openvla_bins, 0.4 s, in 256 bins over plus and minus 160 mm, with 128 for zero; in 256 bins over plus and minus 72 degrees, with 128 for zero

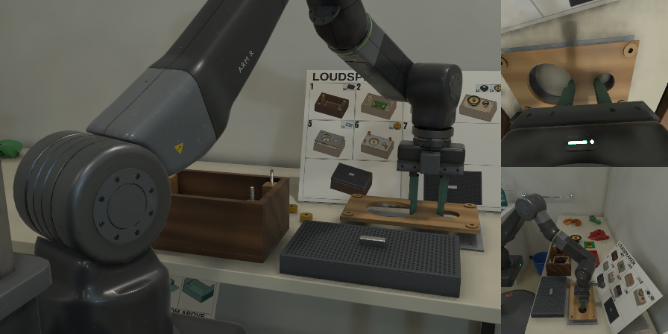R 320 76 1009, 1 97 26, 94 7 -32, 36. Base. Camera 381, -1 -97 -26

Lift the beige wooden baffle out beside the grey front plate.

128 134 129 128 128 128 0 128 128 128
